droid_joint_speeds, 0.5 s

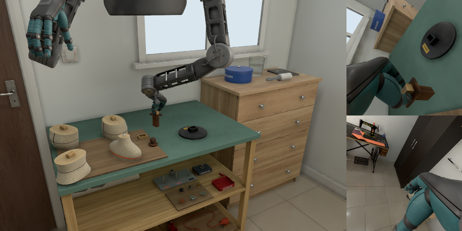R joints 14 26 -12 136 14 -109 40, 456 -232 553, 2 7 -100, 97 -25 0, 96, tips 15 -12 123, 21 106 124, 4 106 125, -13 107 122. L joints 20 13 -118 91 -121 72 38, -113 28 145, -35 -30 -89, 64 -77 1, 4, tips 16 -34 124, 16 -63 125, 7 -44 63, -10 -42 56. Torso joints 688. Base. Camera 1185 11 649, -92 8 -38, 9 100 -1

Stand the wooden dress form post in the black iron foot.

[0.00, 0.00, 0.00, 0.00, 0.00, 0.00, 0.00, 0.00, 0.000, 0.000, 0.000, 0.000, 0.000, 0.000, 0.000, 0.000, 0.000, 0.000, 0.000, 0.000, 0.00, 0.01, 0.00, 0.00, 0.00, 0.00, 0.00, 1.00, 0.000, 0.000, 0.000, 0.000, 0.000, 0.000, 0.000, 0.000, 0.000, 0.000, 0.000, 0.000, 0.000, -0.007, 0.011, 0.086]
